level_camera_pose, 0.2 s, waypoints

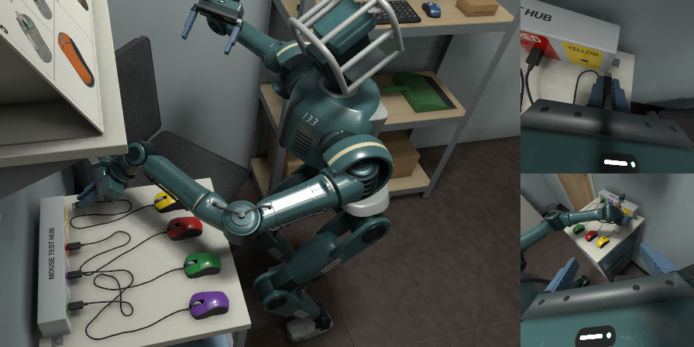R -65 712 1149, -32 57 -76, -93 -6 35, 110. L -346 1009 835, -71 67 -20, -28 0 96, 15. Base. Camera 1051, 8 72 69, 99 -10 0
R484678537468557424407494535110 L413752459429567480472500596015 B500500500

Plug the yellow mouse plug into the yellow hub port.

L416752450429567480473500596000
